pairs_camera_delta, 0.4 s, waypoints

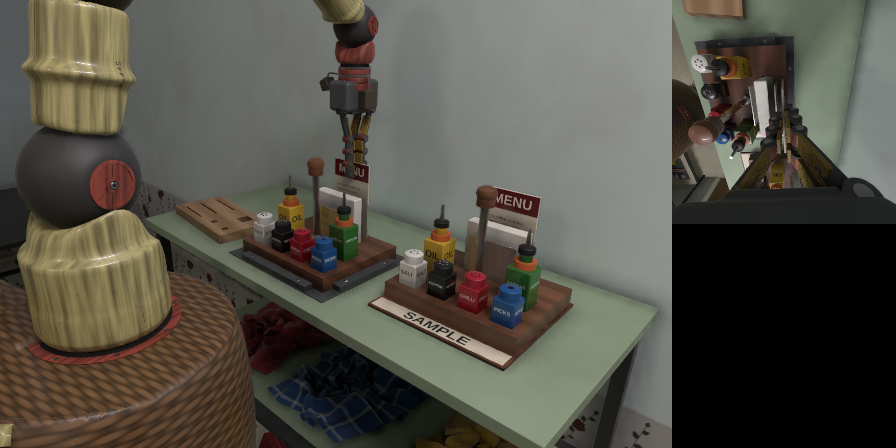R 34 -115 1069, -1 94 35, 71 -24 66, 2. Base. Camera 460, 1 -93 -37

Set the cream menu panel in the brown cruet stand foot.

position x=+0 y=+6 z=+1 rotation rx=+0.3 ry=+0.1 rz=-0.2 grip=-1
